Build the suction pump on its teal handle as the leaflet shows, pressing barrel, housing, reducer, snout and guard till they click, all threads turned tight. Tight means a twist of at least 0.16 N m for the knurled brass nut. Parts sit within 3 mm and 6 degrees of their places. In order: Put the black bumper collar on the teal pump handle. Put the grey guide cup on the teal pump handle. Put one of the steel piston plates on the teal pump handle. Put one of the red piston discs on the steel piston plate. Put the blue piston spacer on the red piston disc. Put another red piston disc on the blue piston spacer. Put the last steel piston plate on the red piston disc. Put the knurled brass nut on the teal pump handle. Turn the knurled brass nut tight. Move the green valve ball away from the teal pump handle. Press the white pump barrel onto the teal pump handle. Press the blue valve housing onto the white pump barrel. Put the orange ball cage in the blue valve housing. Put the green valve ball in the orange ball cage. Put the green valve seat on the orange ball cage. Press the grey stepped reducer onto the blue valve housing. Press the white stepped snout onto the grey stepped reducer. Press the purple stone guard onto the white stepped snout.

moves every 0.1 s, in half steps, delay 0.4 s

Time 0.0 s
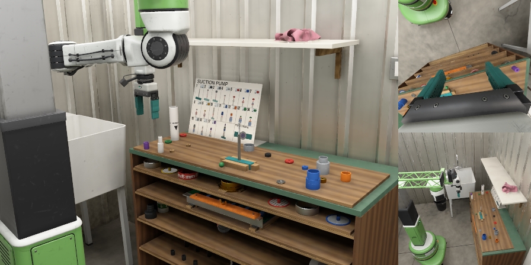C516 R442602654500600500435500576094e385537594

hold
B503499502
B510497506
B519494510
B526491515
B532489519
B536488521
B537488522
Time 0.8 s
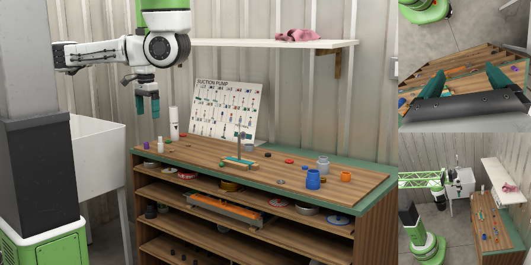C516 R443602656500600500434500576094e386537595

B534489520
B529490517
B523492513
B514495508
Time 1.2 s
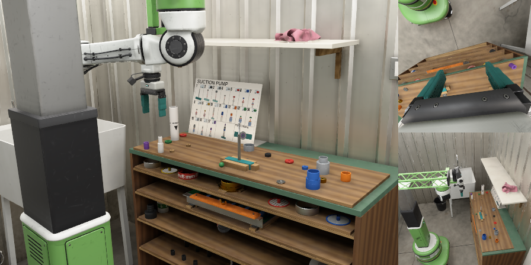C516 R448602663500600500430500572094e395537599

hold
hold
hold
hold
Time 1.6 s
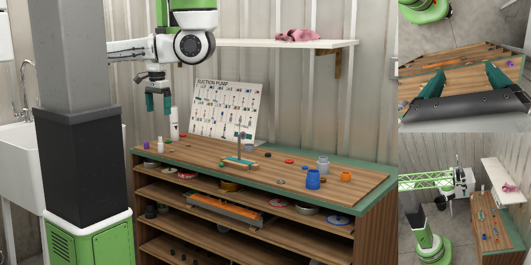C516 R452602670500600500427500568094e402537603

hold
E499499
E486488
E461466
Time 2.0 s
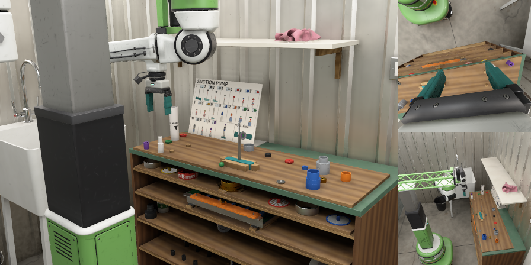C516 R452602670500600500427500568094e403537604

E435444
E425436
E438447
hold
hold
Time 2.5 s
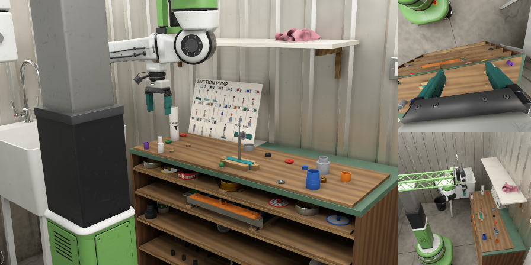C516 R452602670500600500427500568094e403537604

hold
hold
hold
hold
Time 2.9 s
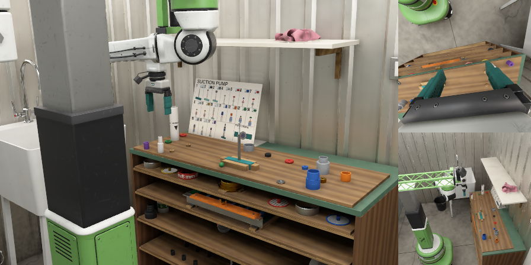C516 R452602670500600500427500568094e403537604

hold
R535512504495514504460
R568526509492528509460
R588536511490534513460
R586534510489534515500
R586534510489536515460
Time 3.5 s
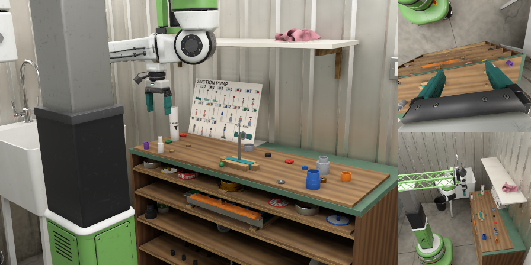C516 R452602670500600500427500568094e403537604

R587534513491536516463e568506599
R587534513494536515500e580502598
R587532513494536515500e585504592
R586532515496536516500e591528579
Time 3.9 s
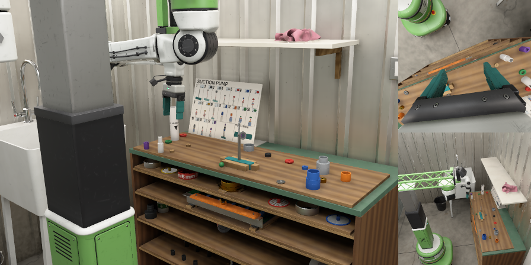C516 R467608672491599494443500582081e411538622

R586532515496536516500
R588534516497536517500
R588534516499536518500
R588532516500536516500
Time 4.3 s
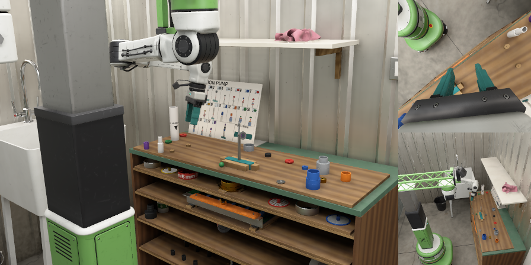C516 R485615675478597492467500594045e427540642

R588532516500534516500
R587532517502534517500
R589532518503536515500
R589532518504536516500e619508522
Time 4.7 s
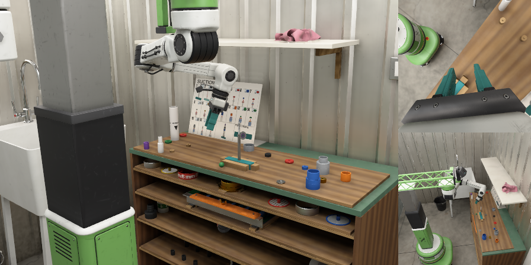C516 R504622678465594497493500600044e448545656

R589532518505536515500e618506515
R589532518507536516500
R589530521507536516500
R590532519508536514500
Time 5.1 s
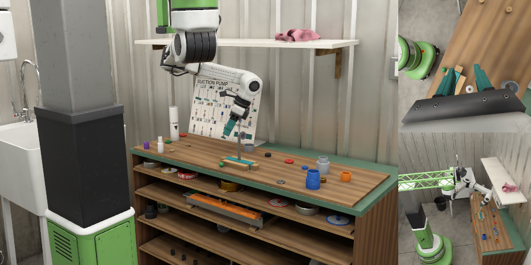C516 R522629681454589508518500598044e472548665

R590532519508536514500
R589530518509534512500
R584528518510532510500
R570530515510530510500
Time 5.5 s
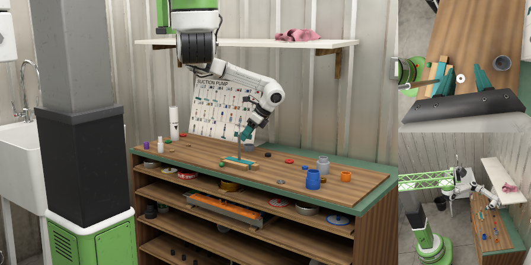C516 R541636686448582524542500591044e497551666

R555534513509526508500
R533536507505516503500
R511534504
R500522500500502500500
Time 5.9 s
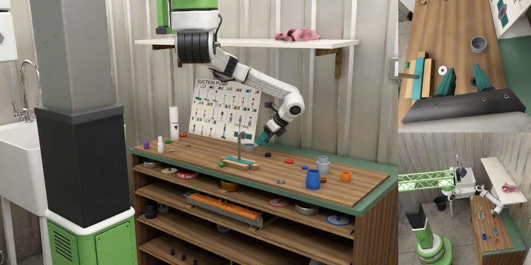C516 R559643690449575541563500578044e519555661

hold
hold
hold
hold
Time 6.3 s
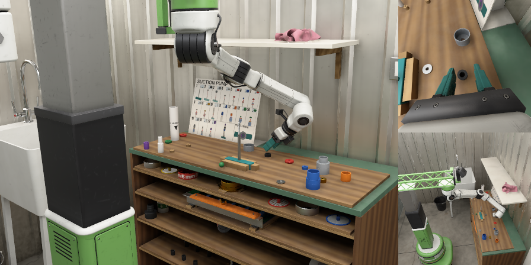C516 R567650692451571550572500570044e528560655

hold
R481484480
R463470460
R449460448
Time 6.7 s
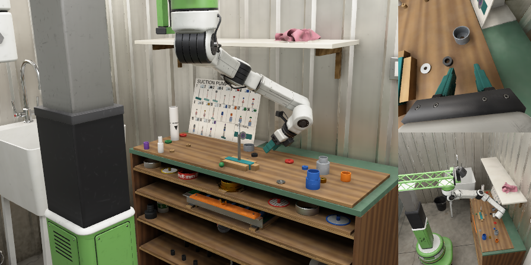C516 R567651691451571551572500569044e528561655

R448460442
R448460445
R453464450
R459468458e471478514
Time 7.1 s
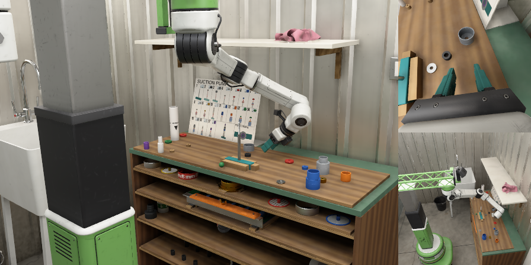C516 R563648688452571551572500569044e524558658

R465474464
R475482472
R480488479
R489494487
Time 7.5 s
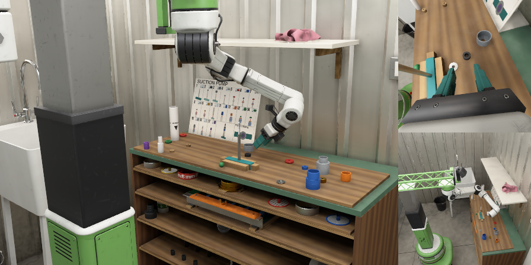C516 R553640676452571551573500569044e513554663

R496498495
hold
hold
R494502531500508500500
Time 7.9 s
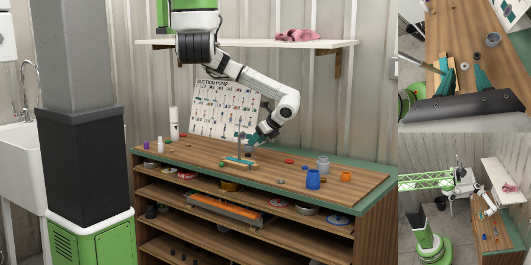C516 R547636670452571551572500569044e509551664

R488504565500516500500
R484512585500522500500
R485520583500522500500
R486528573500520500500
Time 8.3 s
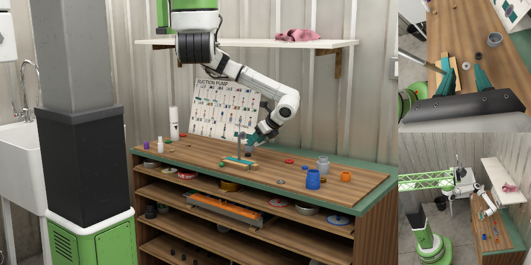C516 R547636670452571551573500569044e509551664

R490534559501518498500
R494538538501516498500e494508499
R497540521500514500500
R500536509
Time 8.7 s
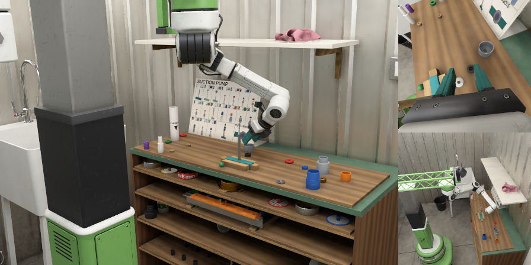C516 R543640687459571557582501557044e503548666

R499532502
R500518500
hold
hold
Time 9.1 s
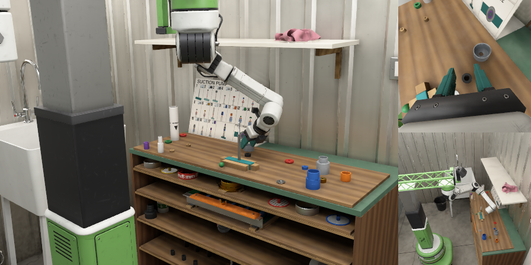C516 R542648694466571561587500548044e501550666

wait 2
R500508496
R501520494
R500526496
R499524497
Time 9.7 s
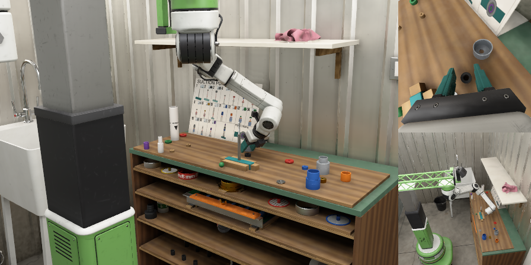C516 R542651695466571561588500548044e502553665

R499516497
hold
hold
R500504500500500500460
